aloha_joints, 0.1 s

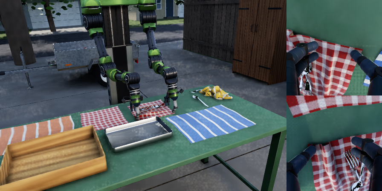R joints -12 22 77 -7 -75 -164, 601 -114 28, -26 2 -96, -96 6 26, 67, tips 0 -44 146, 12 40 147, -12 40 147. L joints -10 26 71 -5 -73 -168, 625 131 27, -26 -1 -96, 96 3 -26, 61, tips 0 40 146, 12 -38 146, -12 -38 147. Torso joints 638. Base. Camera 1787 -504 673, -86 33 -39, 38 93 -5
[-0.169, 0.450, 1.243, -0.090, -1.268, -2.933, 0.48, 0.000, 0.040, 0.146, 0.012, -0.038, 0.146, -0.012, -0.038, 0.147, -0.207, 0.389, 1.340, -0.114, -1.310, -2.864, 0.53, 0.000, -0.044, 0.146, 0.012, 0.040, 0.147, -0.012, 0.040, 0.147, 0.638, 0.000, 0.000, 0.000]

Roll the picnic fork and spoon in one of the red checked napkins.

[-0.167, 0.480, 1.182, -0.101, -1.201, -2.919, 0.52, 0.000, 0.044, 0.145, 0.012, -0.038, 0.147, -0.012, -0.038, 0.147, -0.205, 0.404, 1.305, -0.126, -1.256, -2.861, 0.55, 0.000, -0.046, 0.146, 0.012, 0.040, 0.147, -0.012, 0.040, 0.147, 0.637, 0.000, 0.000, 0.000]
